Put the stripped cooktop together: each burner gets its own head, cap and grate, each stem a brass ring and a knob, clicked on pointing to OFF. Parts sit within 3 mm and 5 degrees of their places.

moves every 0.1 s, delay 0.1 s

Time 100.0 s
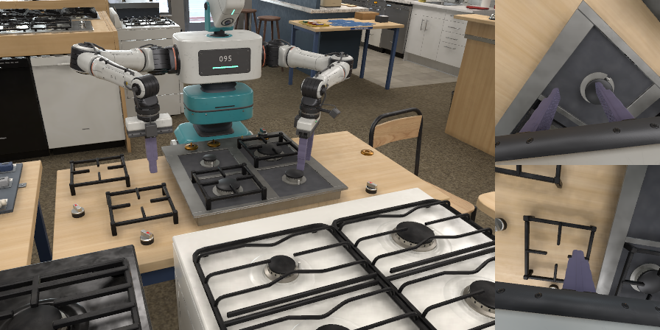C527 R425652541500600500593500537000e368577589 L547661575497600501464500407073e583592641

R482514494
R476520493 L500500500
R476523493500501500500
R481521494
R488516497
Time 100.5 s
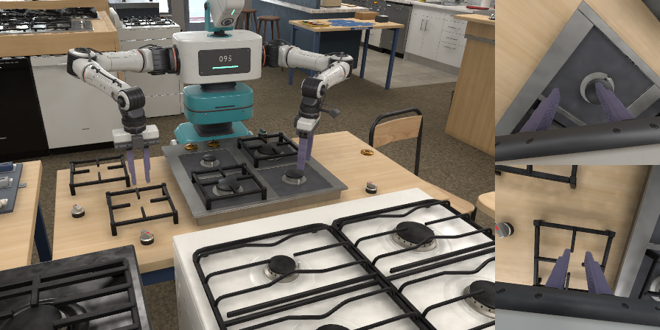C527 R415662538500600500593500536030e363581591 L547661575497600501464500407073e583592641

R495510498
hold
hold
hold
hold
R501504501
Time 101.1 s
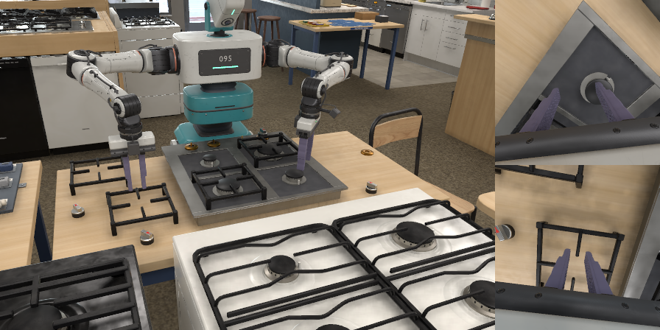C527 R412665538500600500593500536030e362583592 L547661575497600501464500407073e583592641

R501509501
R501517500
R500521500e503504497
R500518500e503503497
R500511500e502503498
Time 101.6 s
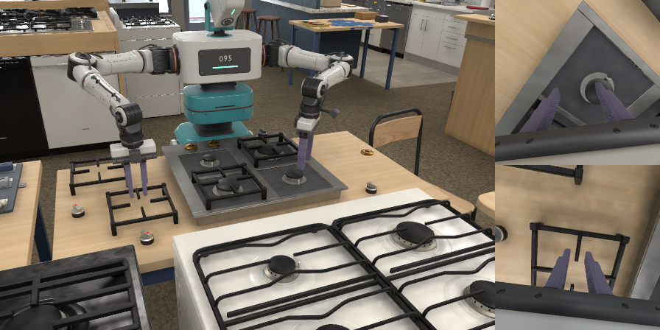C527 R413673538500600500593500536030e363585591 L547661575497600501464500407073e583592641

R500506500e501502499
hold
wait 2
R500500500500500500470
hold
hold
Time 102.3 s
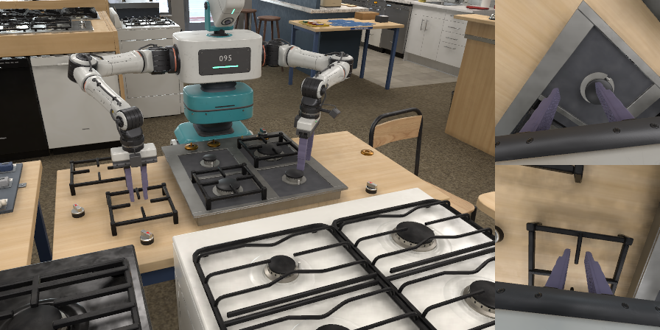C527 R413675538500600500593500536030e364585590 L547661575497600501464500407073e583592641

hold
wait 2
R500499500 L501500501
R500493500 L504500504
R501485501 L509500509500499501500
R507469501 L518501518501499502500
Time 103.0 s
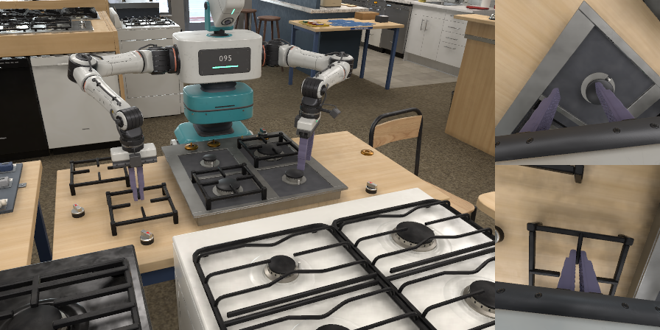C527 R412675538500600501593500536007e364585590 L547661576497600501464500407073e584592642

R515457503 L526502527501499504500
R528450507e507481498 L534503535501498505500
R539452512e514479494 L540505541502497505500
R547464514e521482490 L543507543503497505500
R550478516e525486488 L543508543502498505500
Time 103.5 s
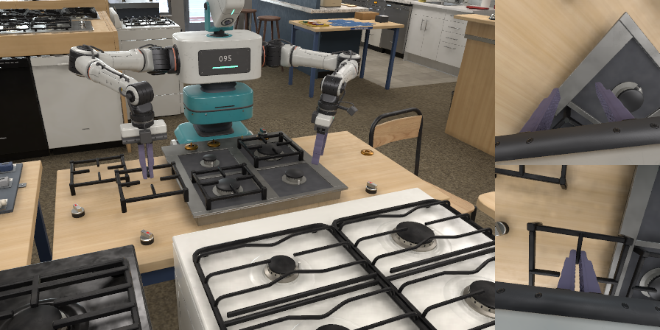C527 R424654541499600501593500536007e367578589 L563662591490599503467499406073e595594660

R551489516e529490486 L542508543502498505500
R551495517e531493486 L542509543502497505500
R551498517e534493487 L542510543502497505500
R551498516e535494489 L543510544502498504500
R552497516e538495490 L543509543502498504500
